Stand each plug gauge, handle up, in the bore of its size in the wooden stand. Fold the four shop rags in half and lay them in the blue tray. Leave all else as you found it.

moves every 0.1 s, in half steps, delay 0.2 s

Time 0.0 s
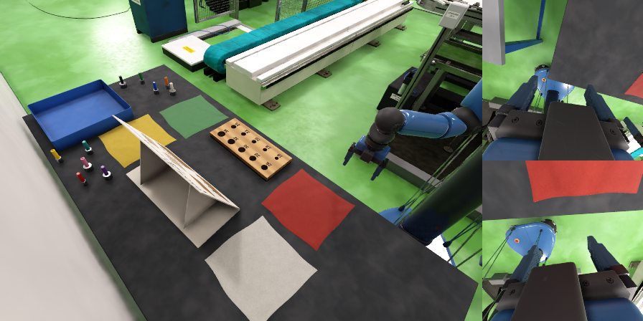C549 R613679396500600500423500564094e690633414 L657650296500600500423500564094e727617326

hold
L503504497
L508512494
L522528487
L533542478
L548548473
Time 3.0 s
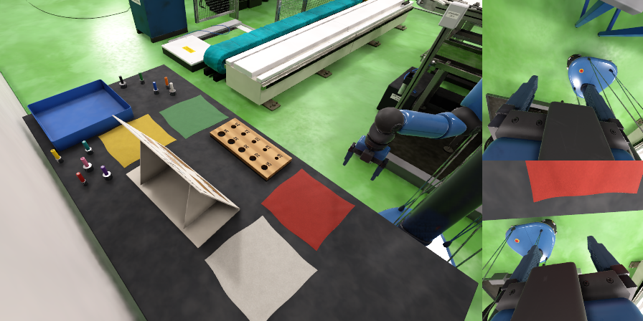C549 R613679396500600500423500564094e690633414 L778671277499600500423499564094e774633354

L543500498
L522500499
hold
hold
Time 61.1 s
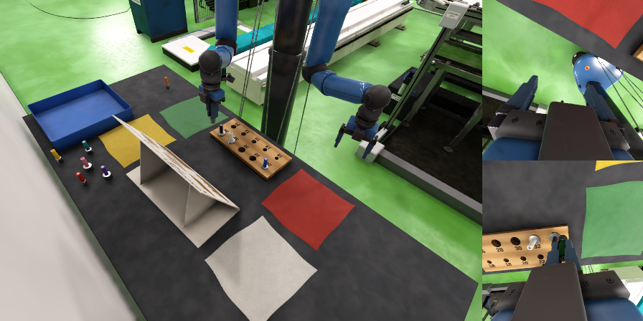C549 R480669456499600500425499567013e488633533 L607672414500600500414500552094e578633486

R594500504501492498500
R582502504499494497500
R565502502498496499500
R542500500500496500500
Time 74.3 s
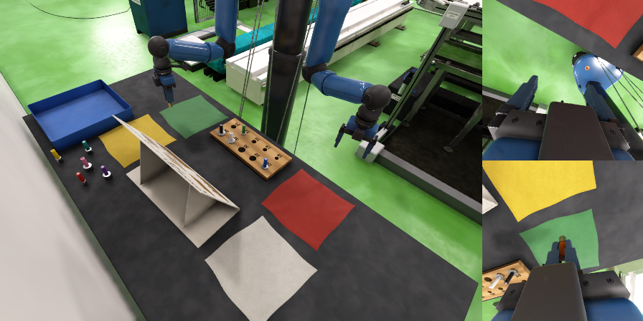C549 R430670482500600501445499584013e487633534 L607672414500600500414500552094e578633486

R576496442498488499500
R581498446499488497500
R582500449499490497500
R582500449500490500500
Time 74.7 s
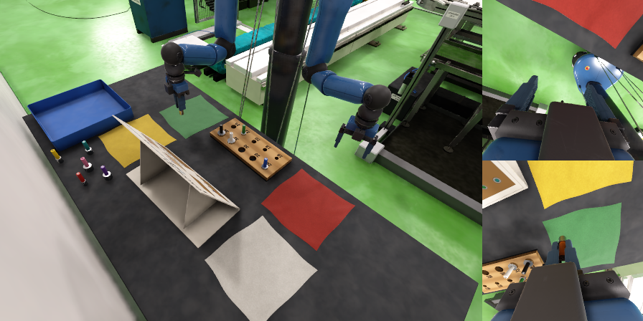C549 R443669469499600501439499579013e487633532 L607672414500600500414500552094e578633486

R583500447500488500500
R583498447499488497500
R582498449499490497500
R583500451499490497500
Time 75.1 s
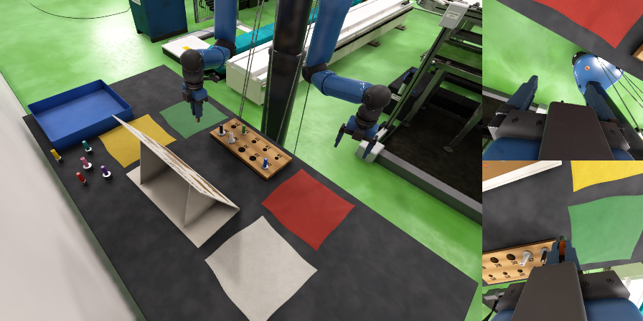C549 R464669456499600501431499573013e487633530 L607672414500600500414500552094e578633486

R586500454498490499500
R589500464500492500500
R591500471501492498500
R594498474499492497500
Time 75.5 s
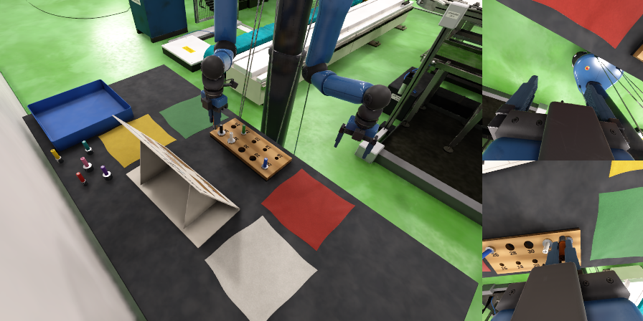C549 R483669446499600501426499567013e488632523 L607672414500600500414500552094e578633486

R594500476499492497500
R594500476501492498500
R596500475500492500500
R594500476498494499500
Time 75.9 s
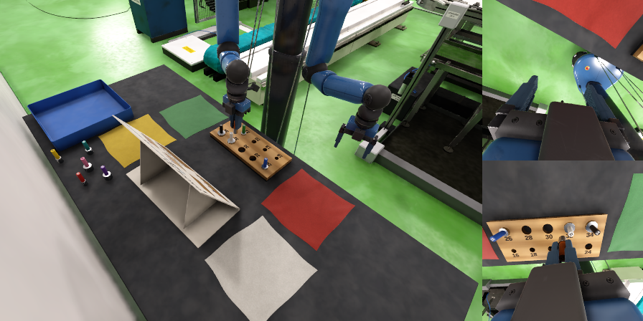C549 R503669441500600501422499563013e491631518 L607672414500600500414500552094e578633486

R589500477499494497500
R575498480501494498500
R559498485501494498500
R539500491
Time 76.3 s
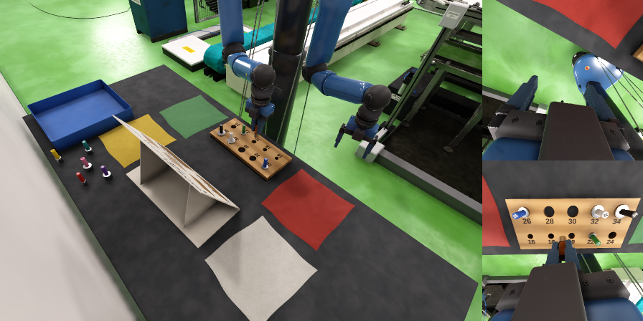C549 R521669436499600501419499559013e497629510 L607672414500600500414500552094e578633486

R524504494
R510526497
R502550501
R499554502
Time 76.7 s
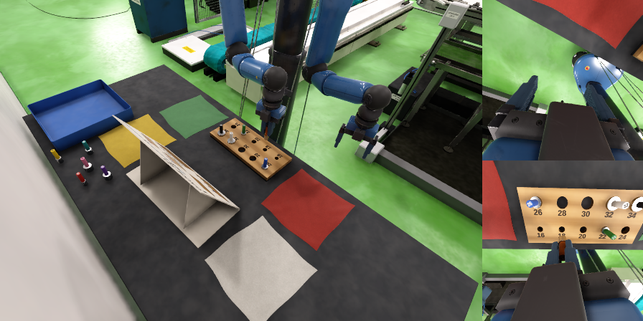C549 R531670434500600501418500557013e501627506 L607672414500600500414500552094e578633486

R500542500
R500522500
hold
R500500500
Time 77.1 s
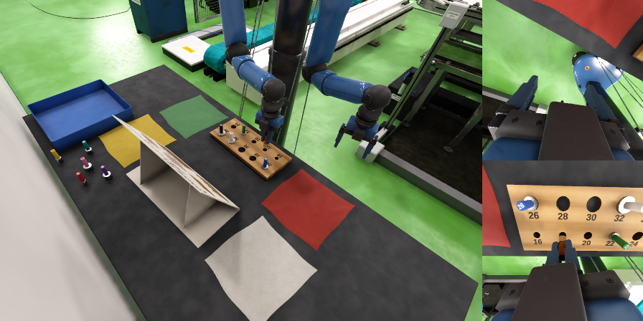C549 R531680434500600501418500557013e501628507 L607672414500600500414500552094e578633486

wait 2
R502504501
R502508501
R499510502
R499510502
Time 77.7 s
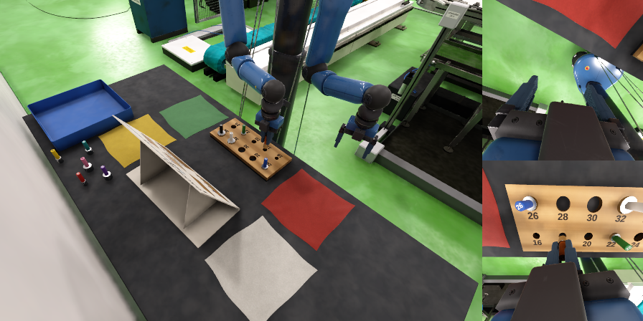C549 R531682434500600501418500557013e501628507 L607672414500600500414500552094e578633486

R500508500
R500506500
R500506500
R500506500
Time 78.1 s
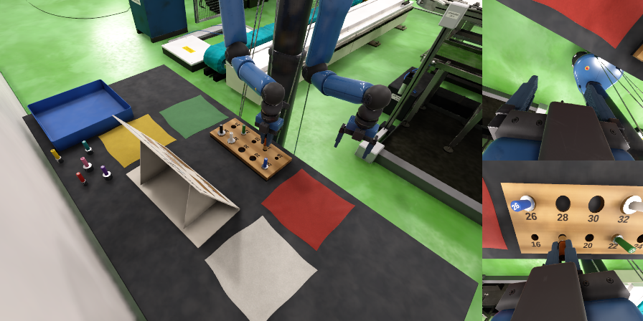C549 R531684434500600501418500557013e501628507 L607672414500600500414500552094e578633486

R500506500
R500506500
R500508500
R500508500
